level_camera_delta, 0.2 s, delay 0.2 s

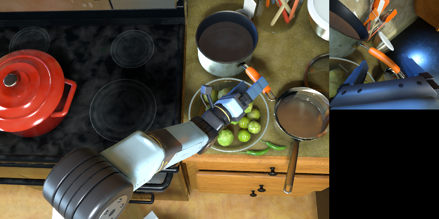R 158 953 446, 71 9 69, 41 -86 -30, 94. Camera 1091, -10 92 37, 99 10 0

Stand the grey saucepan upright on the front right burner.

R534504533506500505460
